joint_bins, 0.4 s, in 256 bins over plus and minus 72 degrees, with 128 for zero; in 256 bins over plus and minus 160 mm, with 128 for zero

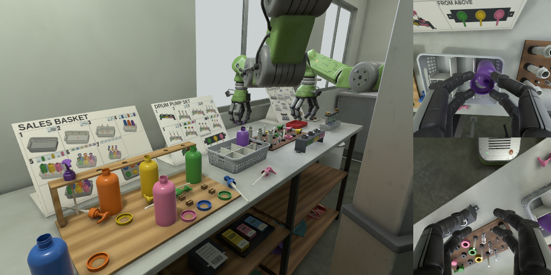R joints -1 -10 80 37 128 137 39, 528 -193 1039, 0 0 -100, 0 100 0, 41, tips 18 -29 147, 18 28 147, -18 28 147, -18 -28 147. L joints -12 24 47 29 136 125 -90, 619 89 1015, 0 1 -100, 52 -85 -1, 28, tips 19 22 146, 18 -22 146, -18 -21 146, -18 22 146. Torso joints 838. Base. Camera -375 493 1276, 92 -22 -31, -23 -97 0

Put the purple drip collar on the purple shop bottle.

128 128 128 128 128 128 128 84 128 128 128 128 128 128 128 128 128 128 128 128 125 128 125 129 131 125 131 25 128 128 128 128 128 128 128 128 128 128 128 128 128 128 128 128
